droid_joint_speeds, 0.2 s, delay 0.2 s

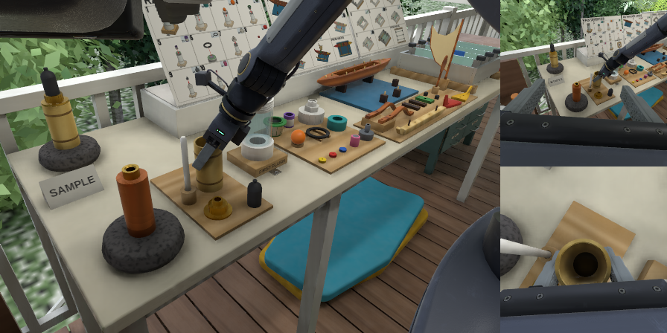R joints 6 55 -9 86 34 9 113, 636 -234 83, 50 19 -85, 35 -93 0, 58. L joints 21 -23 -4 136 68 56 62, 352 180 444, 69 -67 -27, -71 -70 -4, 110. Torso joints 579. Camera 198 246 456, 47 -71 -53, -83 -56 2

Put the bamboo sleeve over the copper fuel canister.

[-0.46, -0.40, -0.48, 0.09, 0.00, 0.41, 0.28, 0.57, 0.00, 0.00, 0.00, 0.00, 0.00, 0.00, 0.00, 0.00, -0.001]
